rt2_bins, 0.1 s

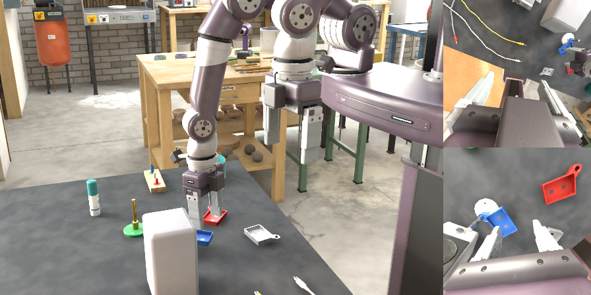R 445 -196 70, -3 5 -100, -90 -45 0, 64. L 411 51 320, 0 0 -100, 0 -100 0, 94. Base. Camera 911 681 633, -47 -81 -37, -86 50 -1

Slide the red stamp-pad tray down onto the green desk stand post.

0 124 122 128 127 128 102 82 128 128 128 128 128 128 0 128 128 128
